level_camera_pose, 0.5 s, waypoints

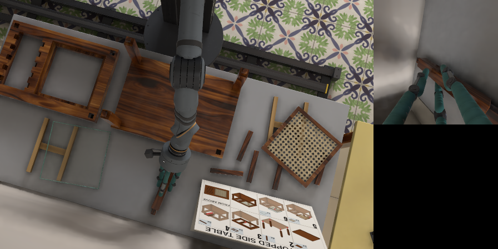R -88 1319 -35, -27 71 -65, -66 35 66, 35. Base. Camera 1350, 0 99 15, 100 0 0
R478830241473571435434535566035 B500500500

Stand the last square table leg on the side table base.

R479817242473571435439539568026
